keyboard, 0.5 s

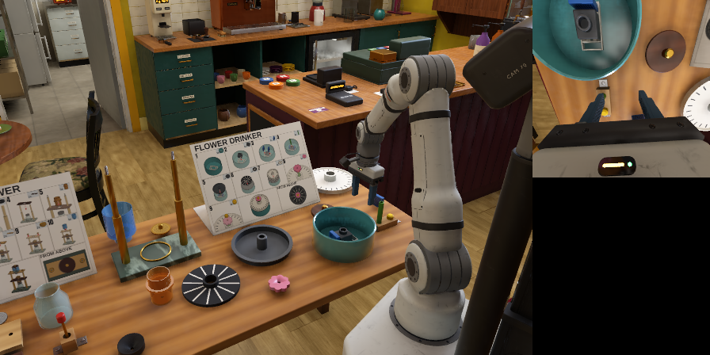R 304 713 1180, 0 100 0, -53 0 84, 62. Base. Camera 818, -1 48 88, 100 1 0

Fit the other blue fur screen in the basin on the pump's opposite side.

> d68 f7 w82 q3
